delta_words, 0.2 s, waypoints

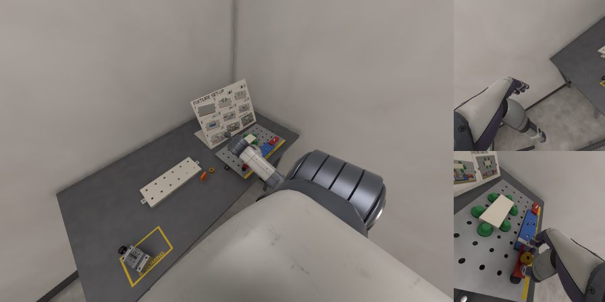R 120 651 484, -1 100 0, 80 0 60, 28, tips 13 23 124, 24 66 125, 6 67 125, -9 40 57, -22 40 52. L -561 237 -238, 0 100 0, 71 0 -71, 96, tips 15 12 123, 21 -106 124, 4 -106 125, -13 -107 122, -28 -104 102. Base. Head -45 50. Camera 721, 0 77 64, 100 0 0

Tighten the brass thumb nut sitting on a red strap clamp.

R right 1 ccw 21 open 3t500499500i500502500m500502499r500501499l500500500 L left 1 B500500500 E501500
